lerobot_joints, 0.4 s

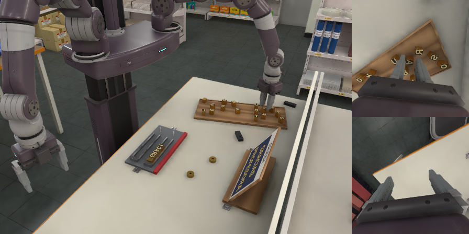R joints 55 39 24 91 0 26 -55, 293 -520 173, -1 1 -100, 0 100 1, 94. L joints 27 69 14 72 0 25 -130, 467 391 47, -1 0 -100, 97 -24 -1, 29. Torso joints 889. Base. Camera 945 -686 751, -57 59 -57, 73 69 -2
{"right_j1.pos": 55.0, "right_j2.pos": 38.9, "right_j3.pos": 24.4, "right_j4.pos": 90.9, "right_j5.pos": 0.0, "right_j6.pos": 26.2, "right_j7.pos": -55.1, "right_grip.pos": 100, "left_j1.pos": 26.6, "left_j2.pos": 69.2, "left_j3.pos": 14.3, "left_j4.pos": 71.6, "left_j5.pos": -0.2, "left_j6.pos": 25.3, "left_j7.pos": -130.4, "left_grip.pos": 31, "t1.pos": 889.5, "forward.pos": 0.0, "left.pos": 0.0, "turn_left.pos": 0.0}

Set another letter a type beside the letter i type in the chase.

{"right_j1.pos": 55.0, "right_j2.pos": 38.9, "right_j3.pos": 24.5, "right_j4.pos": 90.9, "right_j5.pos": 0.0, "right_j6.pos": 26.2, "right_j7.pos": -55.1, "right_grip.pos": 100, "left_j1.pos": 26.5, "left_j2.pos": 71.6, "left_j3.pos": 14.3, "left_j4.pos": 69.7, "left_j5.pos": -0.2, "left_j6.pos": 24.7, "left_j7.pos": -130.3, "left_grip.pos": 31, "t1.pos": 889.5, "forward.pos": 0.0, "left.pos": 0.0, "turn_left.pos": 0.0}
